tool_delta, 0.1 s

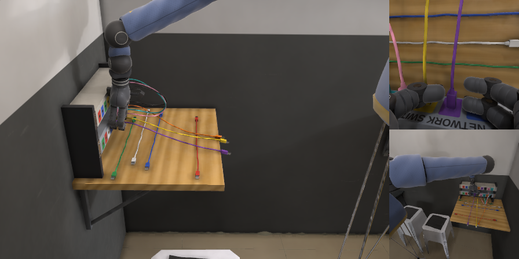R -280 599 1180, -12 97 20, -8 19 -98, 23, tips 0 -24 158, 15 22 160, -15 22 160. Base. Camera 1557, 0 47 88, 100 -1 0

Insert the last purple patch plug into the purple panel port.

R501499495500500499499t500500500i500500500m500499500 B500500500
